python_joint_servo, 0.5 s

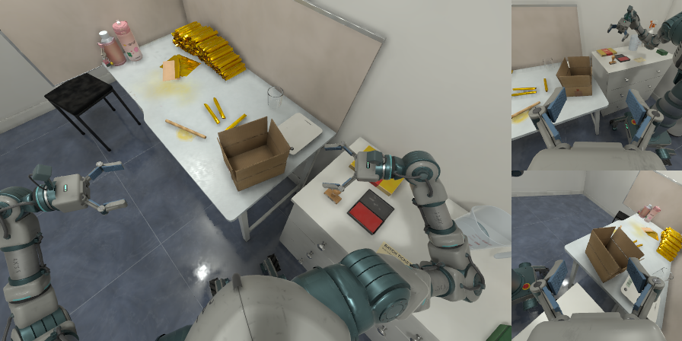R joints -27 53 61 137 -59 68 -54, 327 -319 308, 55 76 -36, 83 -43 35, 96. L joints 43 46 -7 106 -55 83 -47, 449 192 345, -1 -98 -22, -100 2 -4, 96. Torso joints 282. Base. Camera 107 -30 828, 46 -18 -87, -36 -93 0
right.servo_j([-0.471, 0.919, 1.073, 2.396, -1.037, 1.189, -0.948])
right.gripper.move(0.096)
left.servo_j([0.743, 0.802, -0.118, 1.854, -0.952, 1.445, -0.820])
left.gripper.move(0.096)
torso.move(0.282)
base.move(0.000, 0.000, 0.000)

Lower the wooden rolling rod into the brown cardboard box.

right.servo_j([-0.471, 0.930, 1.070, 2.409, -1.045, 1.177, -0.930])
left.servo_j([0.736, 0.805, -0.109, 1.842, -0.944, 1.454, -0.832])
base.move(0.031, 0.076, -0.160)
